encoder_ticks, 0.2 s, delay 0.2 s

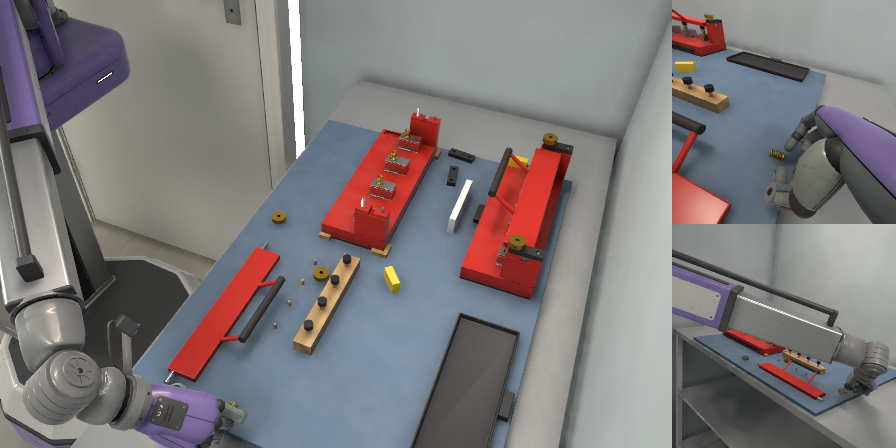R joints 39 76 223 48 -73 -50, 677 -305 30, -6 49 -87, 99 12 0, 7, tips 17 29 104, 18 66 105, 6 36 86, -8 32 78, -18 32 70. Torso joints 668. Base. Camera 1029 -627 820, -33 64 -69, 89 46 0
2493,2911,223,2596,1222,1483,7,17,29,104,18,66,105,6,36,86,-8,32,78,-18,32,70,668,0,0,2048

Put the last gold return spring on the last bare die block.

2475,2895,229,2601,1249,1486,7,17,29,104,18,66,105,6,36,87,-9,32,78,-18,32,71,668,0,0,2048
